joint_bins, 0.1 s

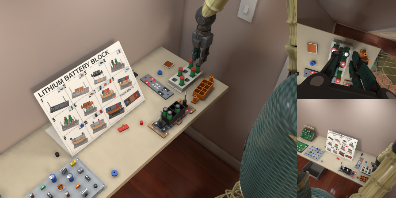R joints 157 20 -22 129 -22 -24 101, 509 -462 963, 0 0 -100, -94 33 0, 26. Torso joints 644. Camera 238 683 1964, 28 -60 -75, -91 -42 0

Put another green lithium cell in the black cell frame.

126 128 128 128 128 131 128 59 128
